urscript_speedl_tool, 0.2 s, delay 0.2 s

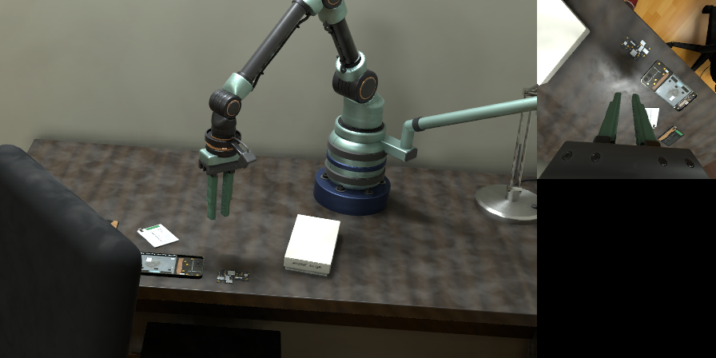R -28 892 1555, 0 100 0, -84 0 -54, 20. Camera 990, 4 46 89, 100 -8 0

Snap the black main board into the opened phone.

speedl(in_tool([0.127, -0.030, 0.113, -0.01, 0.03, 0.81]), a=5)
rq_move(192)
